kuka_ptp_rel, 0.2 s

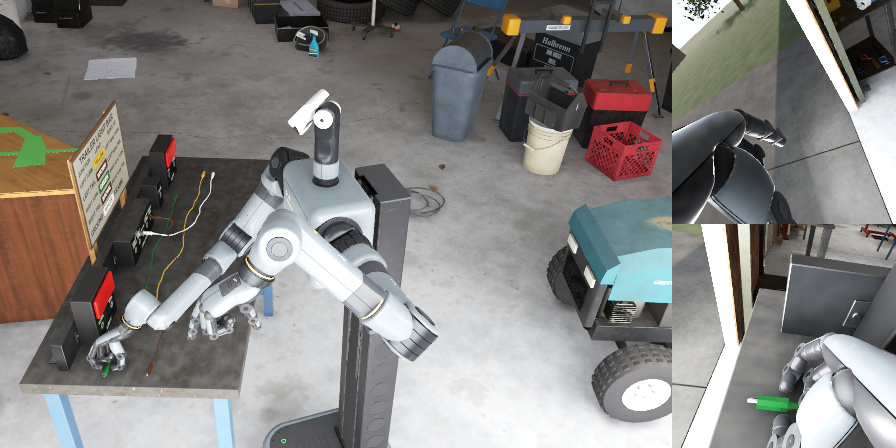R joints 29 13 -42 67 1 -54 97, 666 -54 879, 15 43 -89, 81 -57 -14, 11, tips 17 27 107, 26 65 108, 6 44 75, -13 40 67. L joints -21 89 68 116 98 -98 22, 401 455 1426, 0 0 -100, -100 0 0, 71, tips 17 13 122, 29 -105 124, 6 -44 75, -13 -40 67. Torso joints 803. Base. Camera 515 1303 2251, -29 -77 -57, -94 34 3

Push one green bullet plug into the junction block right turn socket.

R: GRIP(6.6)
R: SET_thumb({thumb_x -0.4, thumb_y 3.7, thumb_z 0.2})
R: SET_index({index_x -0.3, index_y -3.7, index_z 0.1})
